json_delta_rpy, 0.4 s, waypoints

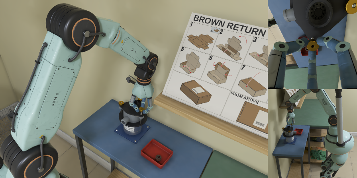R 458 -67 194, 0 0 -100, 78 -63 0, 20, tips 0 -17 147, 17 9 147, -16 9 147. Base. Camera -158 -442 834, 66 46 -59, 59 -81 4

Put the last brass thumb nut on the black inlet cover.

{"arm": {"position": {"x": -1.2, "y": 1.6, "z": -2.0}, "rotation": {"roll": 0.0, "pitch": -0.1, "yaw": 0.3}, "grip": 0.04, "thumb": {"thumb_x": 0.0, "thumb_y": 8.5, "thumb_z": -3.8}, "index": {"index_x": -12.2, "index_y": -7.0, "index_z": -6.1}, "middle": {"middle_x": 11.4, "middle_y": -7.0, "middle_z": -5.9}}, "base": {"forward": 0.1, "left": -0.1, "turn_left": 0.0}}
